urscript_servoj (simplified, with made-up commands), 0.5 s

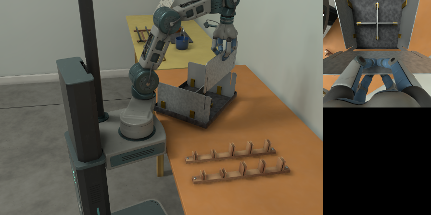R joints -57 63 16 68 -3 96 10, 534 104 303, 0 -1 -100, 97 -22 0, 2, tips 0 -10 157, 10 0 156, 0 11 156, -11 0 156. Torso joints 590. Base. Camera -308 -1031 850, 36 78 -51, 91 -42 1
servoj([-0.9966, 1.0954, 0.2709, 1.1888, -0.0495, 1.6820, 0.1770])
rq_move(252)
set_thumb([0.000, -0.010, 0.157])
set_index([0.010, 0.000, 0.156])
set_middle([0.000, 0.011, 0.156])
set_ring([-0.011, 0.000, 0.156])
set_torso([0.590])
set_base([0.000, 0.000, 0.0000])

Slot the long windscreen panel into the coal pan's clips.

servoj([-1.0283, 1.1294, 0.2578, 1.2750, -0.0080, 1.6006, 0.1406])
rq_move(255)
set_thumb([0.000, 0.018, 0.137])
set_index([-0.029, -0.002, 0.121])
set_middle([0.001, -0.027, 0.124])
set_ring([0.027, -0.002, 0.123])
